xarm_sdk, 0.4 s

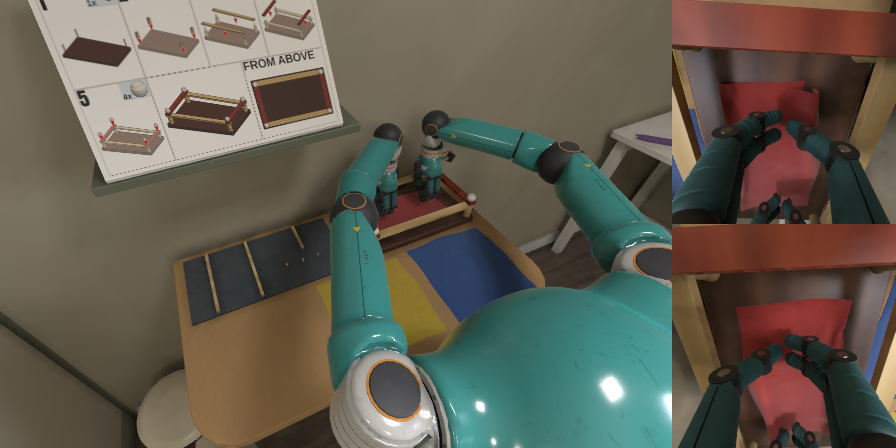R 639 -207 55, 0 -1 -100, -100 -5 0, 1, tips 0 -10 145, 12 9 146, -12 9 146. L 628 -59 57, 1 -1 -100, 100 5 1, 4, tips 0 11 146, 12 -10 147, -12 -10 147. Base. Camera -29 322 719, 68 -24 -69, -36 -93 -3
right.set_servo_cartesian([639.3, -206.6, 55.0, 179.7, -0.8, -86.9])
right.set_gripper_position(9)
right.move_thumb(0.0, -9.8, 144.8)
right.move_index(11.5, 8.7, 145.9)
right.move_middle(-11.5, 8.7, 146.4)
left.set_servo_cartesian([628.5, -58.8, 57.1, 179.6, 0.7, 92.9])
left.set_gripper_position(26)
left.move_thumb(0.0, 11.0, 145.5)
left.move_index(11.5, -9.8, 147.1)
left.move_middle(-11.5, -10.0, 147.1)
base.move(0.0, 0.0, 0.0)

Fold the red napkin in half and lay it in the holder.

right.set_servo_cartesian([639.6, -206.3, 42.9, 179.9, -0.9, -86.9])
right.set_gripper_position(18)
right.move_thumb(0.0, -10.8, 145.0)
right.move_index(11.5, 9.3, 146.2)
right.move_middle(-11.5, 9.2, 147.1)
left.set_servo_cartesian([629.2, -58.9, 45.1, 179.5, 0.7, 92.9])
left.set_gripper_position(25)
left.move_thumb(0.0, 11.0, 145.6)
left.move_index(11.5, -9.5, 147.4)
left.move_middle(-11.5, -9.6, 147.4)
base.move(-0.1, 0.0, 0.0)
